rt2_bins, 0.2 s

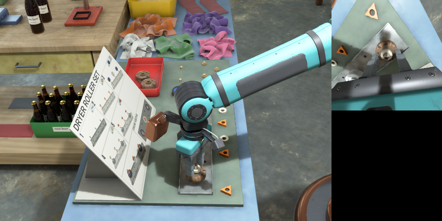R 621 248 76, 0 0 -100, 34 94 0, 43. Camera 453 1031 882, 23 -76 -60, -97 -24 -7

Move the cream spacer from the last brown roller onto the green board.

0 128 128 128 128 128 128 248
